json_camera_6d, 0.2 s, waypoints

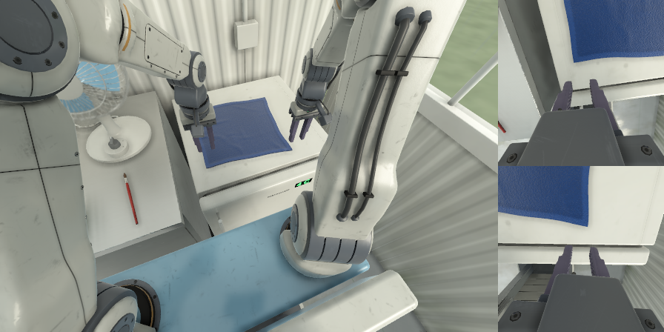R 156 -95 661, -1 53 85, 96 -24 16, 27. L -127 -58 601, -1 54 84, 95 -24 17, 27. Camera 1447, 0 -56 -83
{"right": {"position": [0.156, -0.095, 0.661], "rotation": [-0.291, -0.810, 0.509, 0.957, -0.242, 0.163], "gripper": 0.027}, "left": {"position": [-0.127, -0.058, 0.601], "rotation": [-0.297, -0.808, 0.509, 0.955, -0.243, 0.171], "gripper": 0.027}}

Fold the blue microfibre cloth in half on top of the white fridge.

{"right": {"position": [0.137, -0.090, 0.713], "rotation": [-0.258, -0.832, 0.491, 0.966, -0.214, 0.145], "gripper": 0.027}, "left": {"position": [-0.122, -0.041, 0.669], "rotation": [-0.255, -0.831, 0.494, 0.967, -0.213, 0.142], "gripper": 0.027}}
